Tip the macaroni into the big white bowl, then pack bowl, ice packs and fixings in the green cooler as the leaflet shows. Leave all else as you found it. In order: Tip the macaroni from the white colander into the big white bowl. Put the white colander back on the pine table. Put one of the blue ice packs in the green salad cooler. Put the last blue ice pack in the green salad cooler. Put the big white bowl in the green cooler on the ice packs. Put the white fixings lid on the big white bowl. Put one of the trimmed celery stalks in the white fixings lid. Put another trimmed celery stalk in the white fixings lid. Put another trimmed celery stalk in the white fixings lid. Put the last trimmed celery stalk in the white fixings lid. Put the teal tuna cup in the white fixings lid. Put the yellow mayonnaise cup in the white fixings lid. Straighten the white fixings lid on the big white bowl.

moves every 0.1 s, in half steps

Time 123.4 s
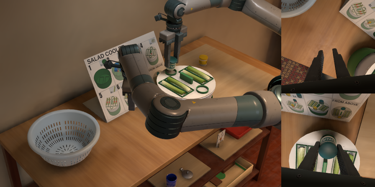C536 R543740632500600500573500568046e622674670 L501743559503598520512479597025e530678461

hold
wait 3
R506500498
hold
hold
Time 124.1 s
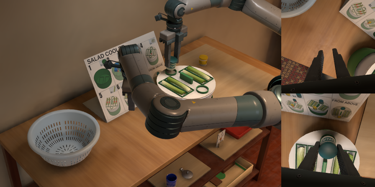C536 R544740632500600500573500568046e622674670 L501743559503598520512479597025e530678461

hold
R503504497493500494500
R502508495487500488500
R502512495481500484500
R502514495481500484500
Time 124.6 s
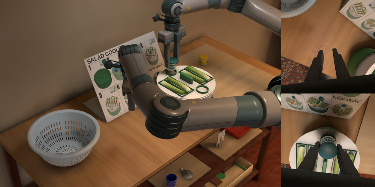C536 R544741632506600494573500568046e620677670 L501743559503598520512479597025e530678461

R503516497486500486500
R505518496491500493500
R503520497497500497500
R503520497
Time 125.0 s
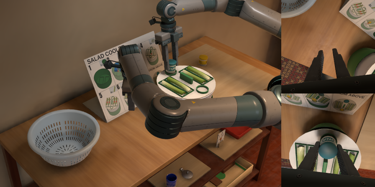C536 R544743632512598487573500568046e619681669 L501743559503598520512479597025e530678461

R504516499
hold
hold
hold
